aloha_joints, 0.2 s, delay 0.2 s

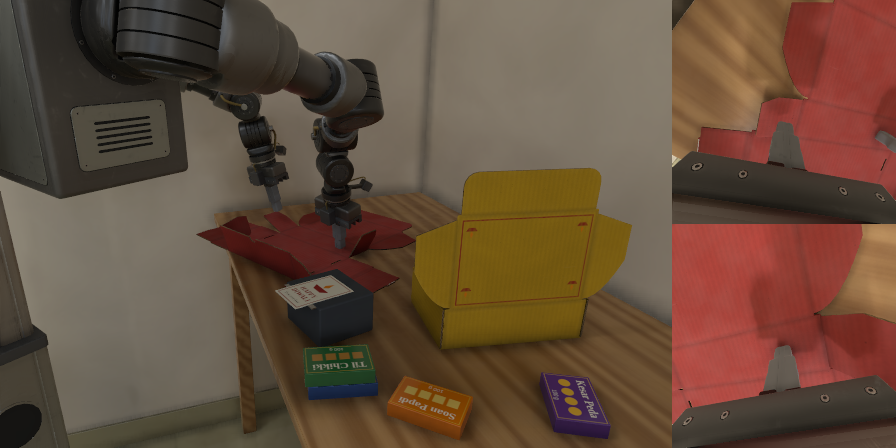R joints 76 -1 -113 51 -53 -5 -29, 637 -46 17, 22 9 -97, -9 -99 -11, 0. L joints 83 18 -114 64 -50 4 -45, 652 183 62, 16 -16 -97, -8 -99 15, 0. Torso joints 791. Base. Camera -267 -738 475, 74 58 -34, 62 -79 0
[1.449, 0.322, -1.987, 1.115, -0.879, 0.074, -0.782, 0.00, 1.329, -0.017, -1.964, 0.889, -0.922, -0.084, -0.507, 0.00, 0.791, 0.000, 0.000, 0.000]

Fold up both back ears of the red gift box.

[1.420, 0.376, -2.018, 1.046, -0.844, 0.117, -0.877, 0.00, 1.314, -0.026, -1.973, 0.858, -0.911, -0.073, -0.522, 0.00, 0.791, 0.000, 0.000, -0.001]
